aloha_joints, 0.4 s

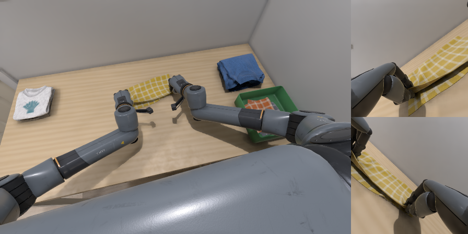R joints 19 45 -60 92 -24 -34 84, 582 -133 18, 34 7 -94, 92 20 34, 0, tips 15 44 123, 24 51 125, 6 51 126, -13 47 121. L joints 26 36 -71 92 -23 -66 98, 565 92 21, 33 6 -94, -93 -14 -34, 0, tips 14 -39 124, 24 -50 125, 6 -50 125, -13 -47 121. Torso joints 712. Base. Camera 111 -17 667, 44 -12 -89, -26 -96 0
[0.462, 0.620, -1.235, 1.614, -0.404, -1.146, 1.714, 0.00, 0.014, -0.039, 0.124, 0.024, -0.050, 0.125, 0.006, -0.050, 0.125, -0.013, -0.047, 0.121, 0.340, 0.783, -1.051, 1.606, -0.419, -0.590, 1.470, 0.00, 0.015, 0.044, 0.123, 0.024, 0.051, 0.125, 0.006, 0.051, 0.126, -0.013, 0.047, 0.121, 0.712, 0.000, 0.000, 0.000]

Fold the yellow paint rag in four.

[0.433, 0.625, -1.242, 1.653, -0.429, -1.175, 1.716, 0.00, 0.020, -0.067, 0.110, 0.022, -0.033, 0.117, 0.006, -0.040, 0.120, -0.013, -0.047, 0.121, 0.293, 0.803, -1.039, 1.650, -0.452, -0.599, 1.480, 0.00, 0.021, 0.072, 0.110, 0.022, 0.034, 0.118, 0.006, 0.040, 0.120, -0.013, 0.047, 0.121, 0.712, 0.000, 0.000, 0.000]
